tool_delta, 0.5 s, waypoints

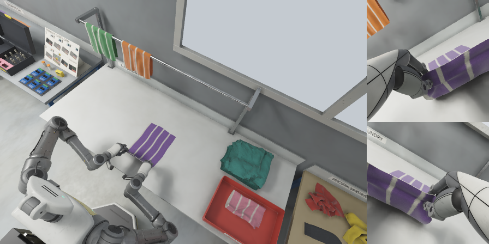R -114 1373 488, 8 90 43, 46 -41 79, 0, tips 20 58 129, 26 65 137, 6 57 134, -11 54 131. L -280 1374 586, 32 91 28, -46 41 -79, 0, tips 20 -57 129, 26 -64 137, 7 -58 134, -11 -54 132. Base. Camera 1461, 9 84 53, 99 -11 0

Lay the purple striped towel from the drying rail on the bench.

R497460525510500502500t502524485i494470486m500490495r500501500 L496540525490500499500t502475484i494528487m499509495r500499500 B500500500
